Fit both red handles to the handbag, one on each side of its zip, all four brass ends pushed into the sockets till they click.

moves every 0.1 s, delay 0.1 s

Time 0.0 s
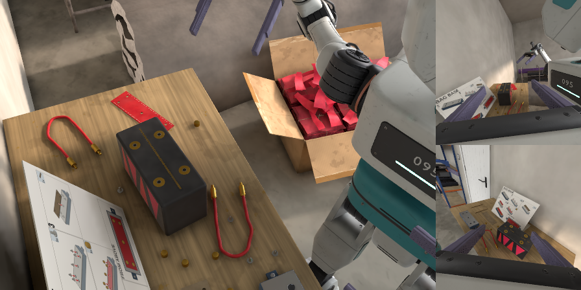C550 R505655444460550423410497544128e567687508 L557652323440507580580498560128e641708277

hold
R500497500 L500497500
R500490500e500490500 L500490500e500491500
R500482500e500482500 L500482500e500482500
R500477500e499477500 L500477500e499477499
R500476500e498477501 L500476500e499477499
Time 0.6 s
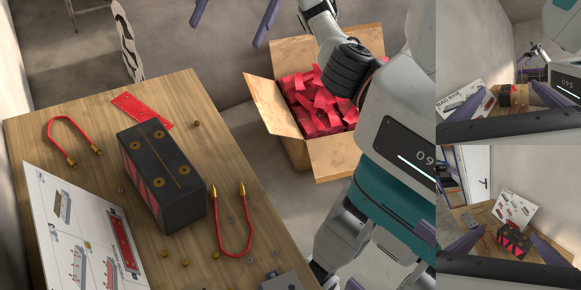C550 R505650444460550423410497544128e567683508 L557646323440507580580499560128e641704277

R500478500e499478500 L500477500e499478499
R500481500e501481500 L500481500e501481500
R500487500e503486499 L500487500e503485502
Re503493499 Le503493503
R500499500
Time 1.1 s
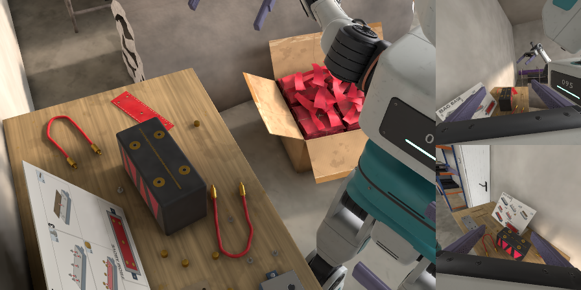C550 R505640444460550423410497544128e567672508 L557636323440507580580498560128e641692277

hold
hold
hold
B502500498
B511500487
B526499469
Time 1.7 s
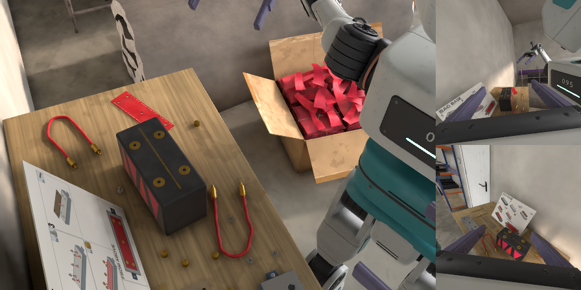C550 R505640445460550423410497544128e567672508 L557636323440507580580499560128e641692277

R498501499 L497501499 B540498452
B548498443
R499501500 B550498442
B544498448
B532498461
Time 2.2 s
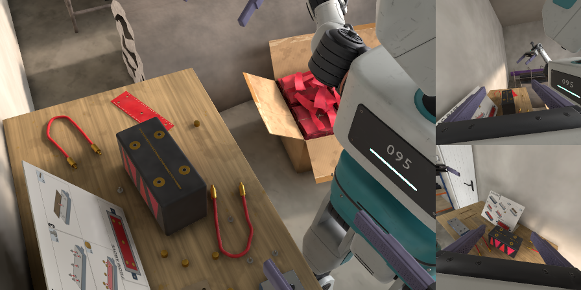C550 R498640451448550431419497559128e571672502 L528636322455507589589498545128e603692262

B517499479
hold
R502499500 L503499500
hold
hold
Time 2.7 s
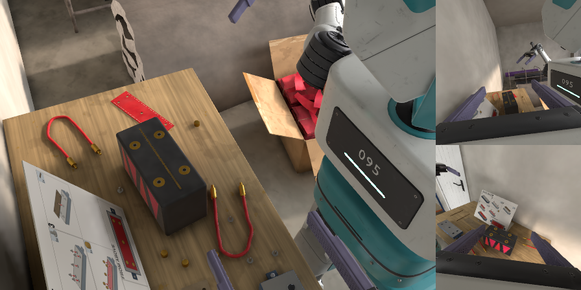C550 R496640454442550435424497565128e572672500 L516636324462507592592499538128e586692258

hold
hold
R500500501500500500467
R496500504499501499500
R492500507498502497460
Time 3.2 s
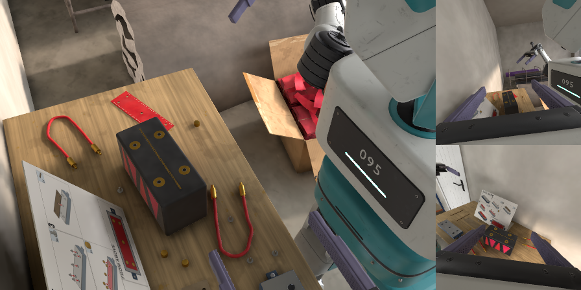C550 R496640454442550435424497565128e572672500 L516636324462507592592498538128e586692258

R486502511497503494460
R480506515496504491460
R475513515496506488460
R473519512496508486471
R474525507496509485500
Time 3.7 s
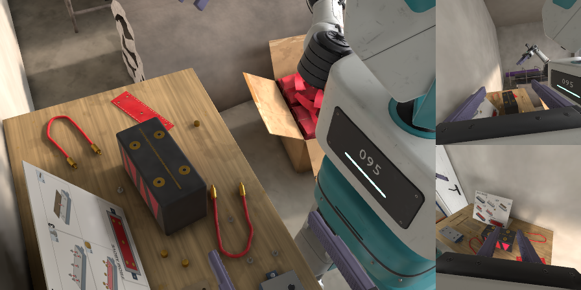C550 R486644461446554436430514570039e569667502 L516636324462507592592498538128e586692258

R476530503497509485500
R477533500498509486500
R478534498498509486500e493492502
R478535496499509485500e489491502
R479535495499510485500e488490502
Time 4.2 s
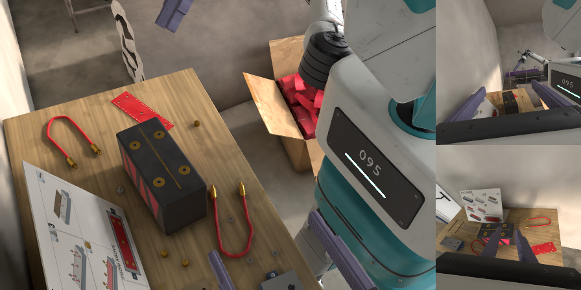C550 R473661462453565440450536579038e567661503 L516636324462507592592498539128e586692258

R480534494499510486500
R480534494500510486500
R480533494501510486500
R480533494500511486500
R480532493500511486500
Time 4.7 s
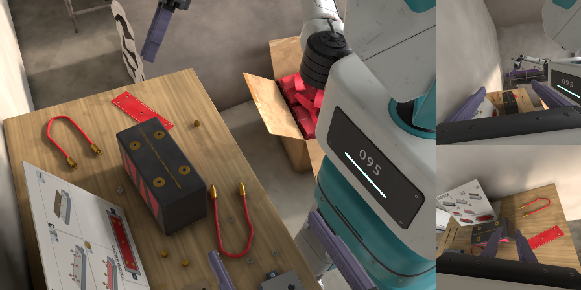C550 R461680459462576447478548585038e558654504 L516636324462507592592498539128e586692258

R481531493501511486500e470492498
R481530493502511486500e470496497
R481529494502511487500
R481528494503511487500
R481527494503511487500
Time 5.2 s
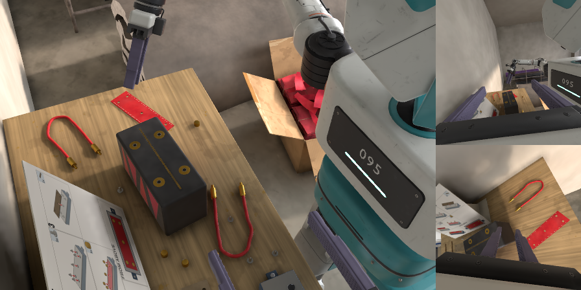C550 R450697456474585454509549587038e542650504 L516636324462507592592498539128e586692258

R481525493503511487500
R481524494503511487500
R481523494504512488500
R481523495504512488500
R481521495504511487500
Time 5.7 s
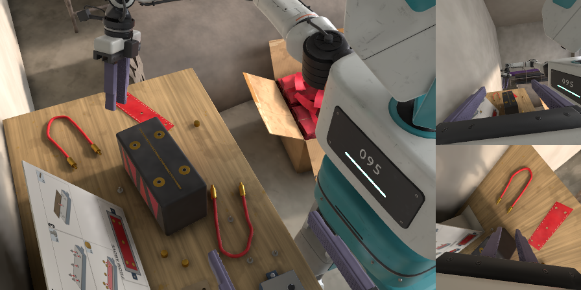C550 R440711453488592463539538584038e522650497 L516636324462507592592498539128e586692258

R481520495505511487500
R480519495506512488500
R480518496506512488500
R480517496506512488500
R481515496506511489500
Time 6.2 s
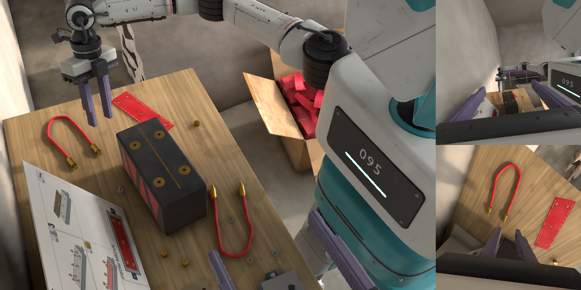C550 R429721450505596472564519575038e502655484 L516636324462507592592498539128e586692258

R483513497506510490500
R485510498506509492500
R489507499504506495500
R493504499503503497500
R496502500
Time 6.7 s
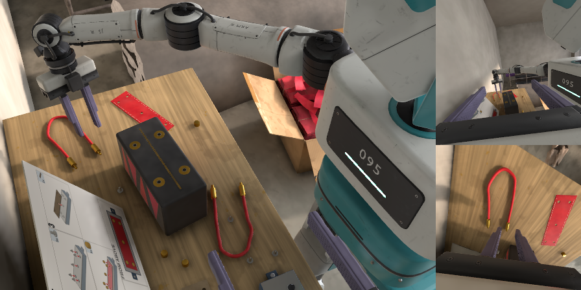C550 R422727449517596478577501564038e486658462 L516636324462507592592498539128e586692258

R498500500501501500500
hold
R500500501500500500500
hold
hold
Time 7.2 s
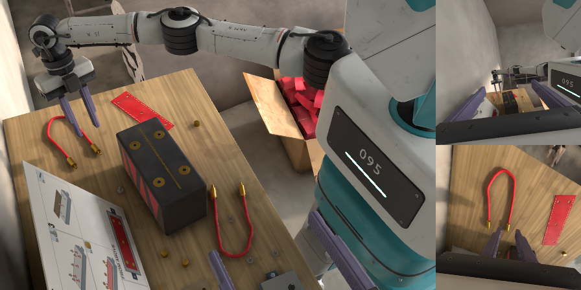C550 R421727449518596478577500563038e484658458 L516636324462507592592498538128e586692258

R501506498
R502513496
R503520495
R504525494
R504523495
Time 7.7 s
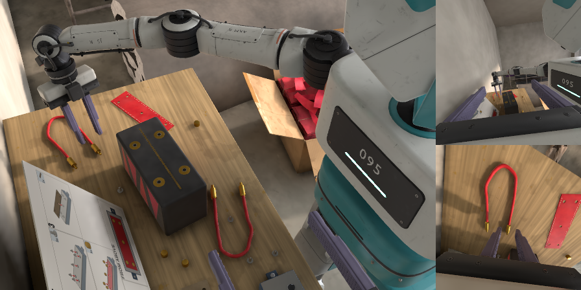C550 R422734447518596479577500564038e484660458 L516636324462507592592498538128e586692258

R504518496
R502512497
R501507498
R500503499
hold
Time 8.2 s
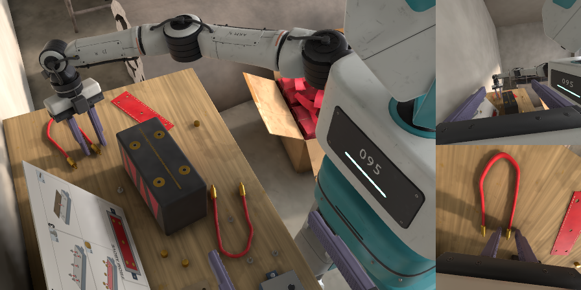C550 R423742446518596479577500563038e485664459 L516636324462507592592498538128e586692258

hold
R500500500500500500462
hold
hold
hold
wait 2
